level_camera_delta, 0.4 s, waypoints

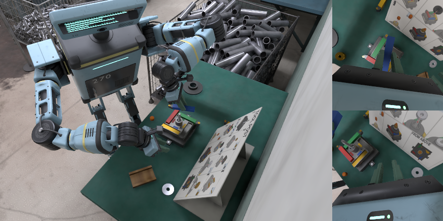R -16 854 526, 60 76 23, 36 0 -93, 25. L 68 820 717, 42 90 -9, -20 0 -98, 20. Base. Camera 1003, -1 76 64, 100 1 0

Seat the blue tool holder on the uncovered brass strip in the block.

R500500500500499500500 L450530480500536501480 B500500500
